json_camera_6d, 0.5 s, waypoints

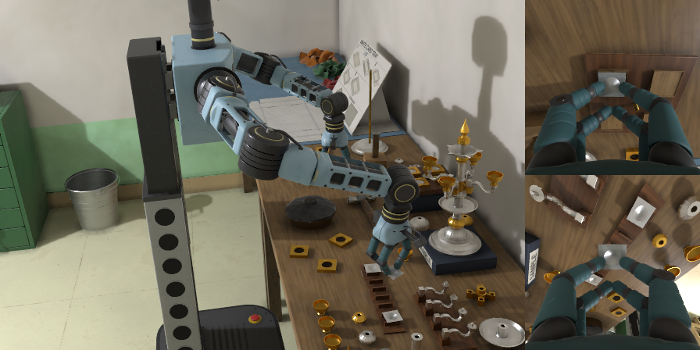R 290 205 1478, -3 84 54, -79 32 -52, 17, tips 19 -17 131, 19 17 131, -19 7 127, -19 -7 127. L 240 -27 2096, 6 89 45, -98 -3 19, 17, tips 18 16 131, 19 -18 131, -19 -7 127, -19 7 127. Base. Camera 967, -6 -89 -45
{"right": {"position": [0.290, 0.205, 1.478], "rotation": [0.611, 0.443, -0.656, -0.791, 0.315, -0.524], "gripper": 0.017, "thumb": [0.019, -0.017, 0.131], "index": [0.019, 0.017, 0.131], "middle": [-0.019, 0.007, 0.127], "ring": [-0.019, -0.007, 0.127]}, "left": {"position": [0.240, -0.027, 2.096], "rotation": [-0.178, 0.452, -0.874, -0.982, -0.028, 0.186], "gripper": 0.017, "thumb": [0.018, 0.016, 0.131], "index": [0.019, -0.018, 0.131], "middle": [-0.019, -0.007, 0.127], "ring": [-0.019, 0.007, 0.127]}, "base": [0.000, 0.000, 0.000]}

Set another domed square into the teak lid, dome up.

{"right": {"position": [0.290, 0.205, 1.478], "rotation": [0.611, 0.443, -0.656, -0.791, 0.315, -0.524], "gripper": 0.002, "thumb": [0.019, -0.009, 0.128], "index": [0.019, 0.003, 0.125], "middle": [-0.019, 0.004, 0.126], "ring": [-0.019, -0.004, 0.126]}, "left": {"position": [0.240, -0.027, 2.096], "rotation": [-0.179, 0.450, -0.875, -0.982, -0.026, 0.188], "gripper": 0.035, "thumb": [0.018, 0.027, 0.131], "index": [0.019, -0.026, 0.132], "middle": [-0.019, -0.026, 0.131], "ring": [-0.019, 0.026, 0.131]}, "base": [0.000, 0.000, 0.001]}
